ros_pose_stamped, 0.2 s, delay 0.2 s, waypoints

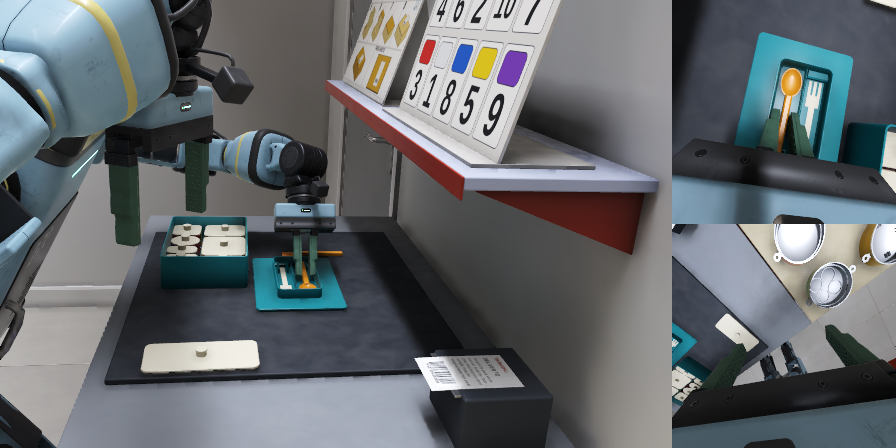R 311 -332 1140, -1 0 -100, -45 -90 1, 110. L 510 149 888, 0 -50 -86, -100 0 0, 14. Base. Camera 375 -954 1330, 16 94 -30, 99 -15 5
right_pose: {position: {x: 0.3110, y: -0.3321, z: 1.1396}, orientation: {x: 0.973, y: -0.229, z: -0.004, w: 0.002}}
right_gripper: {position: 0.1100}
left_pose: {position: {x: 0.5101, y: 0.1486, z: 0.8876}, orientation: {x: 0.683, y: -0.682, z: 0.183, w: 0.185}}
left_gripper: {position: 0.0136}
base: {forward: 0.0000, left: 0.0000, turn_left: 0.000}

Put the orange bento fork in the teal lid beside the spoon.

right_pose: {position: {x: 0.3110, y: -0.3321, z: 1.1395}, orientation: {x: 0.974, y: -0.227, z: -0.004, w: 0.002}}
left_pose: {position: {x: 0.5110, y: 0.1572, z: 0.9114}, orientation: {x: 0.650, y: -0.720, z: 0.164, w: 0.180}}
base: {forward: 0.0000, left: -0.0002, turn_left: 0.000}
